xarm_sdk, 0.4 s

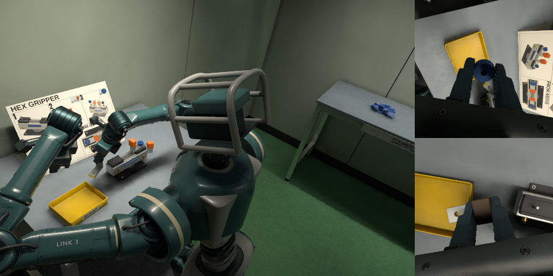R 487 44 152, 38 16 -91, 39 -92 0, 19. L 408 253 302, 42 2 -91, 81 -45 37, 25. Base. Camera -244 567 916, 39 -71 -58, -80 -57 16
right.set_servo_cartesian([487.4, 44.5, 151.9, 179.8, -24.6, 23.1])
right.set_gripper_position(150)
left.set_servo_cartesian([408.2, 253.5, 302.0, 157.9, -11.9, 65.8])
left.set_gripper_position(191)
base.move(0.0, 0.0, 0.0)

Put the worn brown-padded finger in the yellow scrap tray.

right.set_servo_cartesian([477.4, 137.0, 118.7, 180.3, -27.1, 41.7])
right.set_gripper_position(80)
left.set_servo_cartesian([408.1, 253.5, 302.0, 157.9, -11.9, 65.8])
left.set_gripper_position(122)
base.move(-0.1, 0.0, 0.0)
